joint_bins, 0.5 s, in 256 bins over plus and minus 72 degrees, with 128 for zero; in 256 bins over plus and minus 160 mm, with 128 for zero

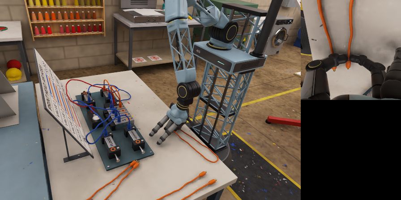R joints -4 59 35 114 103 -39 -94, 576 274 5, 7 -13 -99, 98 18 5, 2, tips 0 -20 158, 30 124 157, 0 6 161, -30 124 157. Torso joints 640. Base. Camera 1156 931 746, -46 -71 -54, -87 49 8

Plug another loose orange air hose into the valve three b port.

129 125 130 129 131 127 126 0 128 136 124 128 119 135 128 118 122 128 119 135 128 128 128 128
